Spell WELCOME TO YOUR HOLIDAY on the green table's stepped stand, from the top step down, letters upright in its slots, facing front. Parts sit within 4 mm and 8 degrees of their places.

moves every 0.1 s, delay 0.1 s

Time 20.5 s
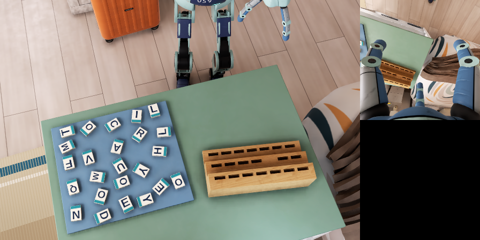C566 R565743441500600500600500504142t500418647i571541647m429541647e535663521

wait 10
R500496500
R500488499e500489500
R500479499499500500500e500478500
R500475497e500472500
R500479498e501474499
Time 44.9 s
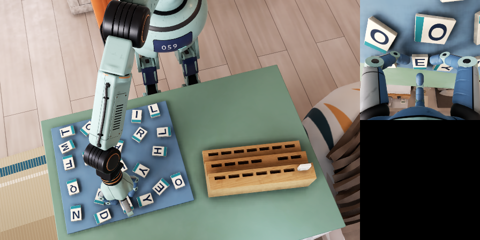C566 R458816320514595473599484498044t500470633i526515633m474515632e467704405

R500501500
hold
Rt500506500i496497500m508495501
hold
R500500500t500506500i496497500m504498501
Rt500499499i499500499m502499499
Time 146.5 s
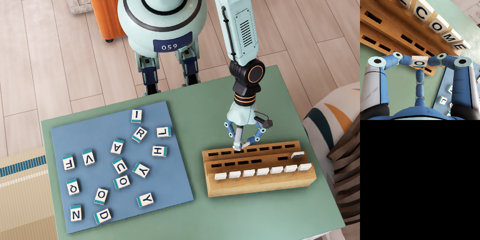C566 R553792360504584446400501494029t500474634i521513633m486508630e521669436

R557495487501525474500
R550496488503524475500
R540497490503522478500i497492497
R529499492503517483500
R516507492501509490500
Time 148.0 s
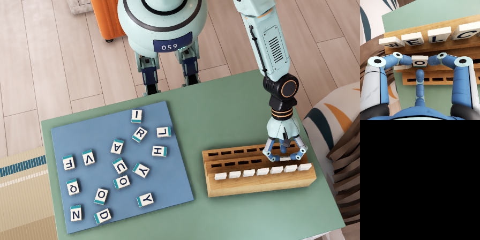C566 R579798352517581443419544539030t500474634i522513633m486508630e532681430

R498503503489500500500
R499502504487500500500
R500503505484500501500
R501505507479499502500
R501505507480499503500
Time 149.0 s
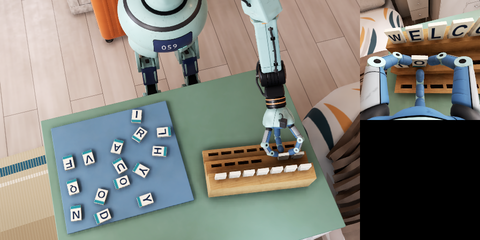C566 R579799355516554418417553519030t500473634i522512633m486508630e540687432

R500493500
R500486500
R500481501501499499500
R497483509509498495500
R494487519519497491500
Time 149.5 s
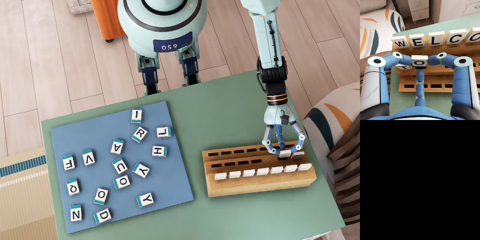C566 R579792356519558421419555521030t500473634i522512633m486508630e536680435

R491491529526497490500
R490496536530497491500
R489503540532497494500
R489508541532498497500
R489512542533498498500
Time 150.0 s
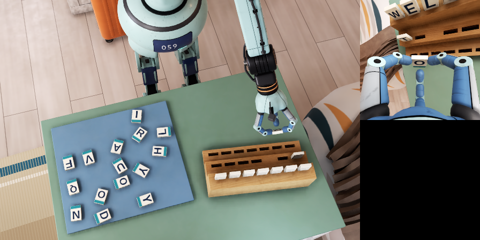C566 R574792377531587461425547546030t500474634i522512633m486508630e522667440

R489516541534498499500
R490518539534498502500
R491519537532498505500
R492520534532498509500
R493520531531497511500
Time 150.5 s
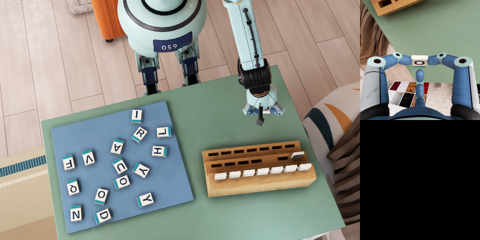C566 R568802399525595518421509561030t500474634i522512633m486508630e522673432

R494517524525496512500
R496514518520496512500
R498515510511497507500
R499517503504499502500
R500514501
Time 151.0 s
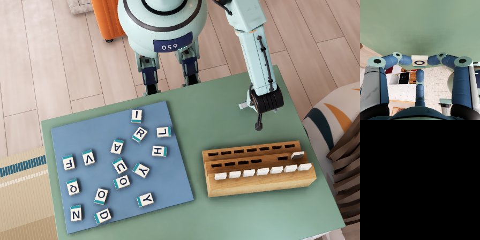C566 R566810408508588546419479555030t500474634i522512633m486508630e529687424

R500509500
R500508499
R500509498
R500508498
R500507499t500505498i496495498
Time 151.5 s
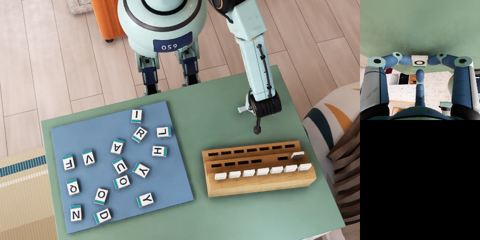C566 R566815408509588546419479555030t500474634i522512633m486508630e530690422

R500505500t500502499i499498499
R500502500t500499500i501501500m499501500
Rt500496500i503502500m497502500
Rt500494500i505503500m495503500
Rt500494499i505503499m490506501
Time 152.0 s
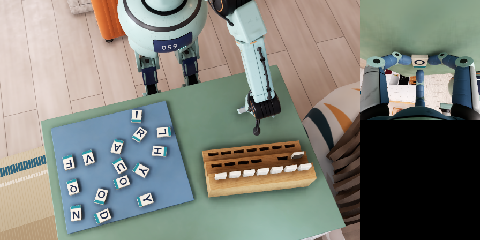C566 R566816408509588546419479555036t500470634i525514634m483510630e530691421

Rt500498499i503502499m491505502
Ri501501499m493504502
Rm496502502
Rt500501500
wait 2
R500490500
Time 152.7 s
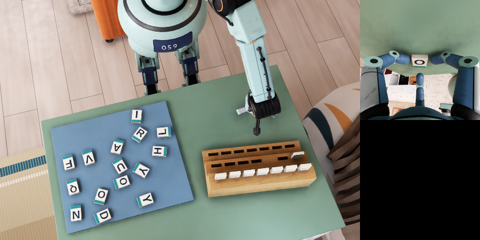C566 R566816408509588546419479555046t500469633i527516633m474515632e530691421

R500481500499500500500
R500478501495500502500
R501481502491500503500
R501486501489500503500
R501492501490500503500
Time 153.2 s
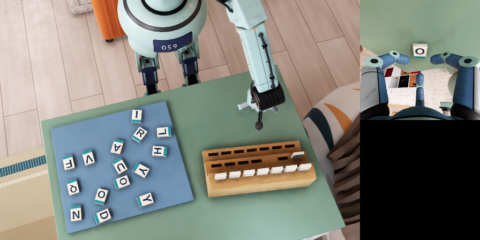C566 R566807408507592538420482557046t500469633i527516633m474515632e529680429

R501497501494500502500
R500499500
hold
hold
R500511500500501500500
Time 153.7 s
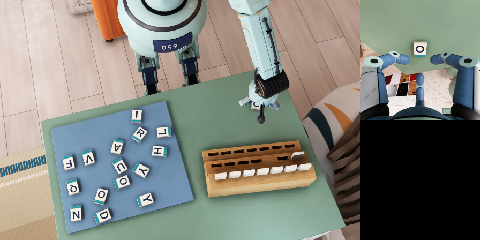C566 R566806408504595531420485559046t500469633i527516633m474515632e529678431

R500521499
R500523498500501500500
R500520499500501500500
R501514499
R500509500
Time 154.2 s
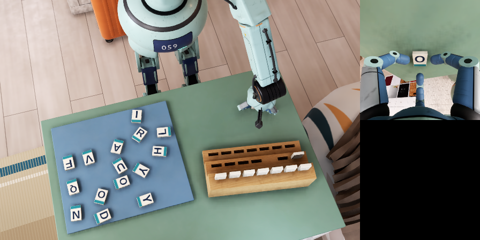C566 R566816407505595531421484560046t500469633i527516633m474515632e532685427

R500504500
R500501500
R500500500t500505500i495497500m505497500
Rt500511500i490494500m509495500
Rt500507500m504498500
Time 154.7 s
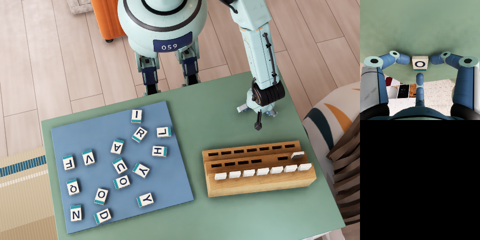C566 R566817407505595531421485560042t500471633i525515633m476514633e532686426

Rt500504500i496497500m504497500
R500501500t500500498i498497498m501499499
Rt500503497i496495496m504498498
Rt500504497i495495495m505498497
Rm504498498
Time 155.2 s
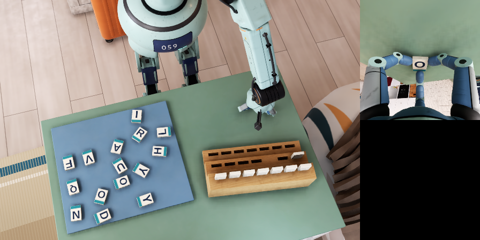C566 R566818407505595530421485560032t500474633i521514633m482510631e532686426

Rt500505498i495494497
hold
hold
R500497500
R500492500
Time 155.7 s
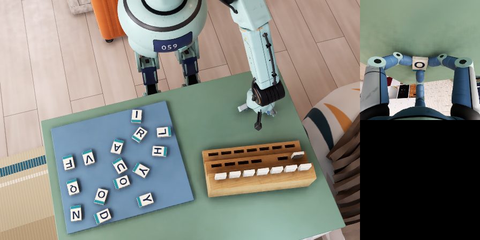C566 R566817407505595530421485560030t500475633i520514633m485509630e532686426

R500486501
R500482499499501499500i496493497
R502482490495503491500
R504484480489504484500
R506484470481504482500
